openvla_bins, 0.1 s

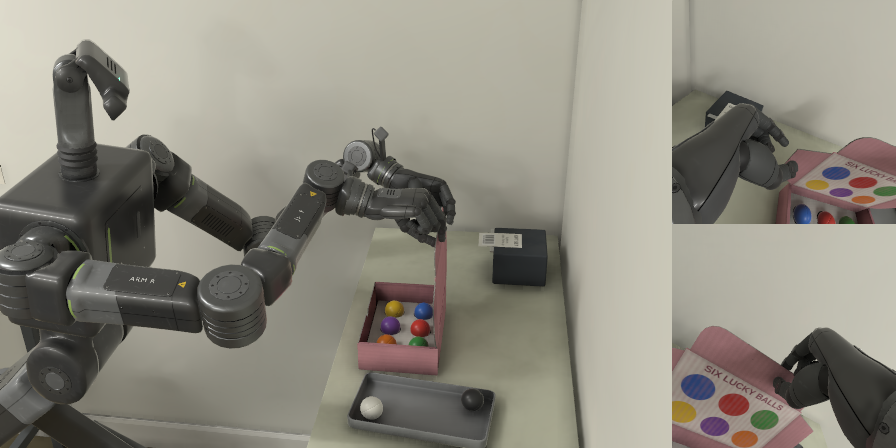R 177 25 1431, 60 75 27, 78 -47 -42, 0, tips 16 39 122, 17 54 123, 6 44 72, -10 40 63, -21 39 57. L 207 -8 1626, 24 82 -52, -97 16 -20, 12, tips 15 -28 124, 15 -66 126, 7 -43 74, -10 -40 66, -21 -39 59. Base. Camera 1727, -5 -89 -46

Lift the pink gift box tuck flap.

128 128 128 128 128 128 0 128 129 127 128 127 128 128 128 126 128 128 126 128 128 128 128 128 128 128 128 128 33 128 128 128 128 128 128 128 128 128 128 128 128 128 128 128 128 128 128
